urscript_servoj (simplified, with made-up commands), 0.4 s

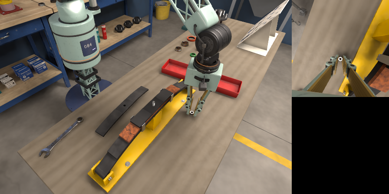R joints 7 59 68 0 52 -114, 1006 -111 26, 0 0 -100, -96 -29 0, 17. Torso joints 147. Camera 1173 -673 645, -43 56 -71, 78 62 2
servoj([0.1148, 1.0374, 1.1926, 0.0050, 0.9092, -1.9825])
rq_move(230)
set_torso([0.147])

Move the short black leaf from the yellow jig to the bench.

servoj([0.1148, 1.0371, 1.1925, 0.0050, 0.9101, -1.9827])
rq_move(212)
